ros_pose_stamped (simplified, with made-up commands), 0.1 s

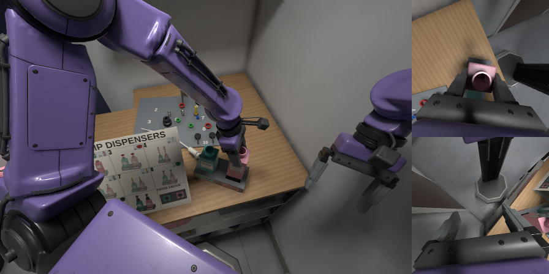R 362 -146 312, -48 0 -88, 0 100 0, 94. L 436 79 180, 4 -34 -94, -99 -13 1, 55. Base. Head 28 54. Camera 115 34 699, 52 27 -81, 46 -89 0
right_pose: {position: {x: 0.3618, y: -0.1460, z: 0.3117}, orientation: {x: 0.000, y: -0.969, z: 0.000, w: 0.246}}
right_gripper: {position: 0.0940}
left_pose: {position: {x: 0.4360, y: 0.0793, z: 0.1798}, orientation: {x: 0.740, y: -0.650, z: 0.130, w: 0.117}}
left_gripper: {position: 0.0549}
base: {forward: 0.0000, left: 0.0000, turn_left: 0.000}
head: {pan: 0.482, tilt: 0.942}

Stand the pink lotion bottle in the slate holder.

right_pose: {position: {x: 0.3618, y: -0.1459, z: 0.3117}, orientation: {x: 0.000, y: -0.969, z: 0.000, w: 0.246}}
left_pose: {position: {x: 0.4361, y: 0.0793, z: 0.1747}, orientation: {x: 0.740, y: -0.650, z: 0.130, w: 0.117}}
left_gripper: {position: 0.0440}
base: {forward: -0.0001, left: 0.0000, turn_left: 0.000}
